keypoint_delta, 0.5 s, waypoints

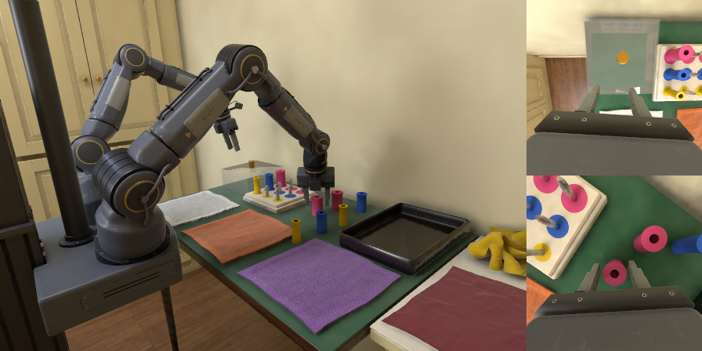R 148 369 981, 7 94 33, 98 0 -21, 51. L -138 234 1312, 22 97 14, 54 0 -84, 53. Base. Camera 412, -2 27 96, 100 7 0

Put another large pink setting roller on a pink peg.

R500500500506500499494500501 L500500500 B500500500
